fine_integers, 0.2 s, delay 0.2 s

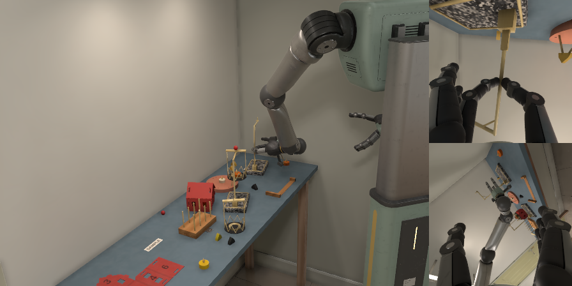R 313 -66 268, 56 75 -34, -61 10 -79, 126, tips 0 -75 145, 23 74 147, 0 74 147, -23 74 147. L 607 282 131, 77 58 -25, -60 80 -2, 0, tips 0 10 144, 23 -79 145, 0 -8 146, -23 -79 145. Base. Camera -1167 870 871, 91 -20 -35, -23 -97 -5
31253,-6583,26838,-15675,10999,-382,12610,0,-7531,14509,2303,7365,14673,0,7365,14673,-2303,7366,14673,60698,28232,13149,-6060,17460,4338,0,0,966,14410,2303,-7937,14485,0,-751,14630,-2303,-7937,14485,0,0,0

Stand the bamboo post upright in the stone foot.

31399,-6541,26797,-15693,11011,-385,12610,0,-7528,14510,2303,7360,14675,0,7360,14675,-2303,7360,14675,60763,28229,12884,-6023,17525,4276,0,0,-1711,12749,2303,-7901,14502,0,3341,11629,-2303,-7902,14501,-4,26,0
